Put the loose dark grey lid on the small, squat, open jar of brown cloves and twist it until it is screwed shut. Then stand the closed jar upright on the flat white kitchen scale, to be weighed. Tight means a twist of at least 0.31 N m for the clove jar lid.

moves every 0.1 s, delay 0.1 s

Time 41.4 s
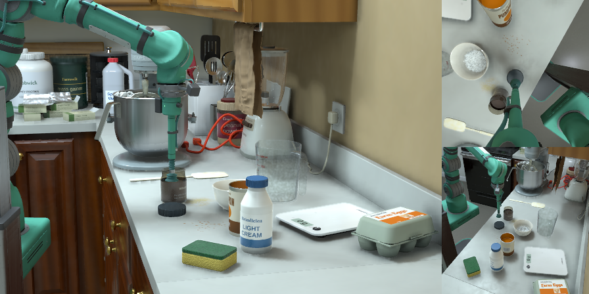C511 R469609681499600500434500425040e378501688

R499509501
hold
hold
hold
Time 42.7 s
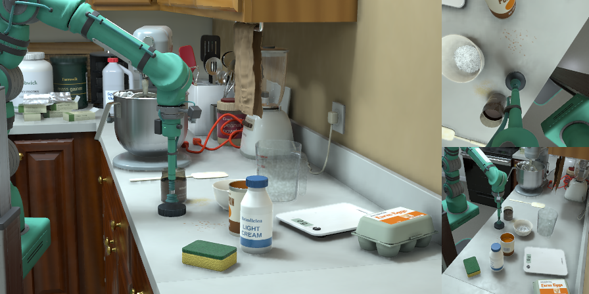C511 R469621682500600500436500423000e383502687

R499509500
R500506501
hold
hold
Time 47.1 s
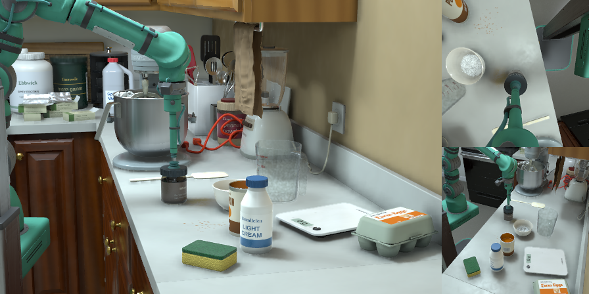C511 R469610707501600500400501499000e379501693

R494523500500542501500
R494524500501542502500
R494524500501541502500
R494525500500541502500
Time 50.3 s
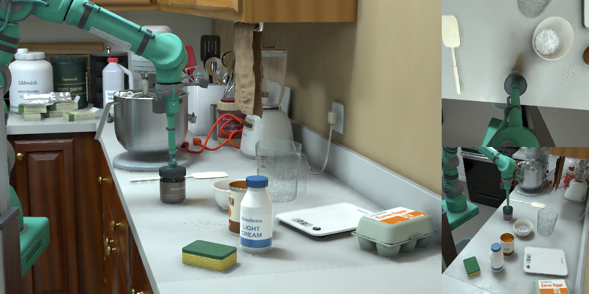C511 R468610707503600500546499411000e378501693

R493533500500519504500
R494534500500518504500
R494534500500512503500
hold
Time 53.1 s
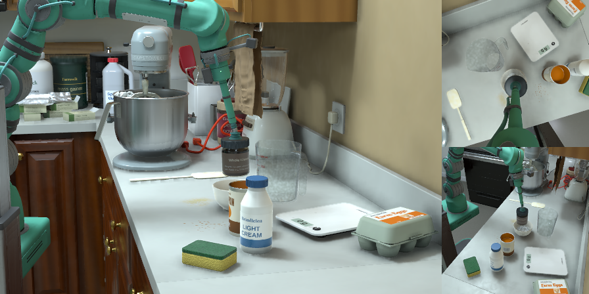C511 R512586687525597501507499400000e395506689

R546501477500505497500
R545500478500504497500
R544500478500504497500
R540500481500504497500
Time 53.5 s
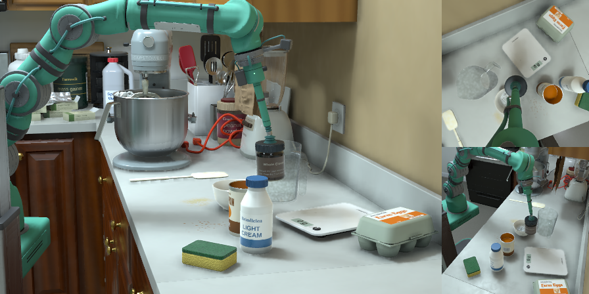C511 R532586677526597499500499400000e414516685

R535501483499504497500
R532501484499503497500
R529506486500502498500
R526511487500502498500
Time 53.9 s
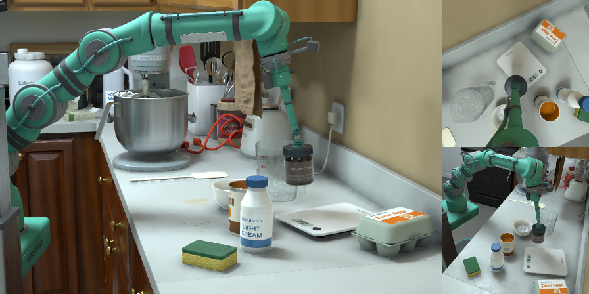C511 R547587669528596498495499400000e430530682

R525514488499502498500
R523518490499502497500
R520526492
R513523494
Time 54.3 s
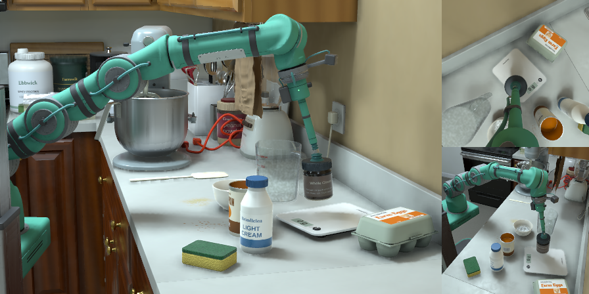C511 R557595665529596496492499400000e441545679

R508519497500500500500
R504512500
R502510501500500501500
R501503501
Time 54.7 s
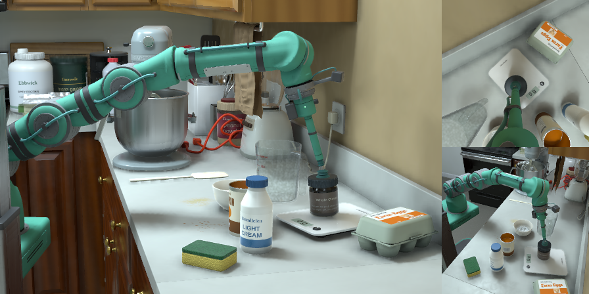C511 R559603663529596497492499400000e444550678

hold
R502501500
hold
R502502500500500500530
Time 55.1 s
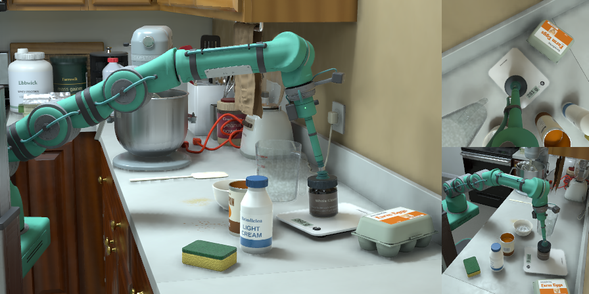C511 R559604663528596497492499400000e445552678

hold
R503502500500500499500
R504502500
R503502500499500499500
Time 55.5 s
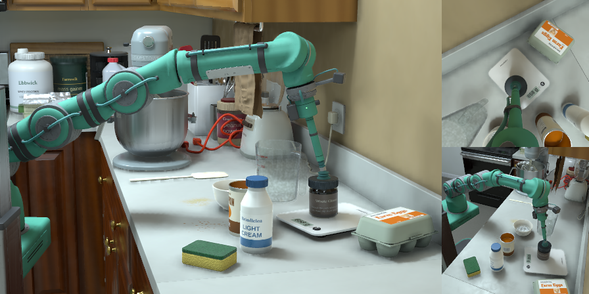C511 R560604663528596497492499400040e446553678

R503502500
R503502500500500499500
R501498500
R497490501500500499500
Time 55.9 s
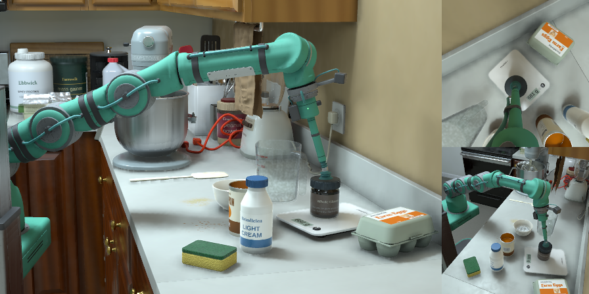C511 R561604663529596497492499400040e446554678

R492479501
R486469502
R482464503
R480466504
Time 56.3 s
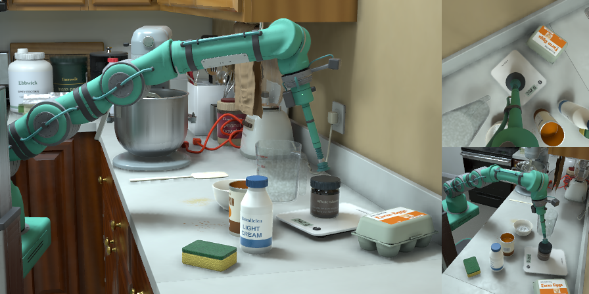C511 R557594664530595497492499400040e443548678

R483474503
R488482502
R493491502
hold
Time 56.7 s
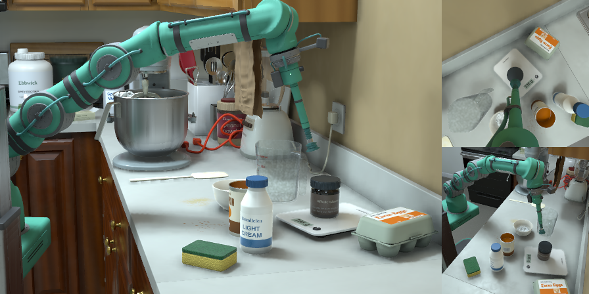C511 R551584664530595496492499400040e437538679

hold
hold
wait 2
R498498501
R498497501
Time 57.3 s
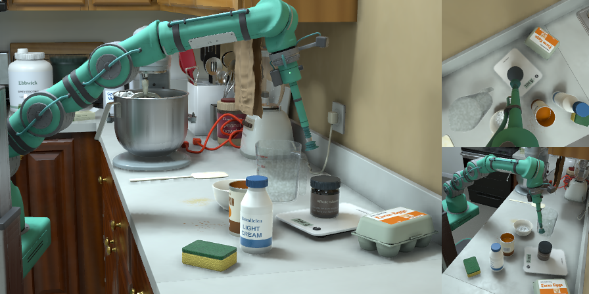C511 R551584665530595497492499400040e436538679

hold
hold
hold
hold
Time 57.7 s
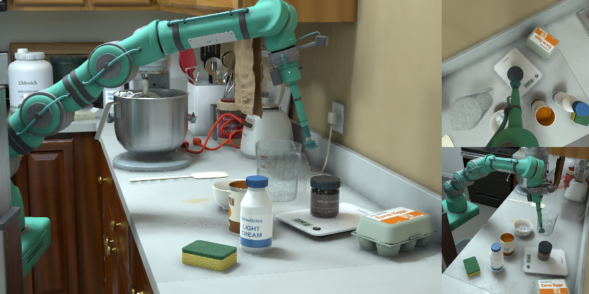C511 R551584665530595497492499400040e436537679

hold
hold
hold
hold
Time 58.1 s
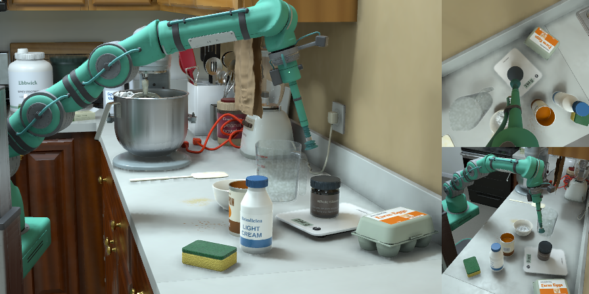C511 R551584665530595497492499400040e436537679

hold
hold
hold
hold
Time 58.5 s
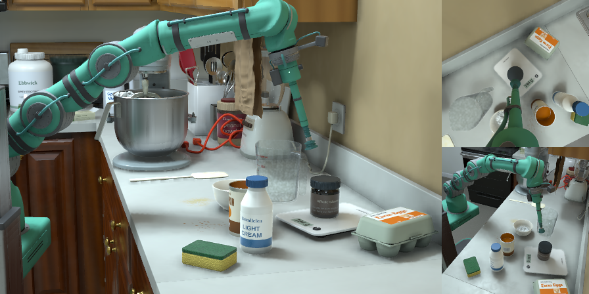C511 R551584665530595497492499400040e436537679

done
